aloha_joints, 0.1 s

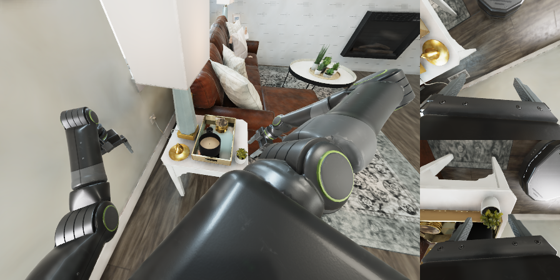R joints -55 88 97 138 -26 -91, 240 -560 745, 35 30 -89, -64 77 0, 82. L joints 58 -20 60 -5 -115 26, 597 -47 872, 0 0 -100, 0 100 0, 110. Torso joints 646. Camera 105 -63 1354, 43 -49 -76, -75 -66 0
[1.021, -0.341, 1.040, -0.084, -2.014, 0.461, 1.00, -0.966, 1.529, 1.700, 2.408, -0.451, -1.594, 0.75, 0.646]

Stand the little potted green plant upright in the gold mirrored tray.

[1.021, -0.340, 1.038, -0.083, -2.013, 0.461, 1.00, -0.910, 1.467, 1.690, 2.273, -0.496, -1.507, 0.75, 0.646]
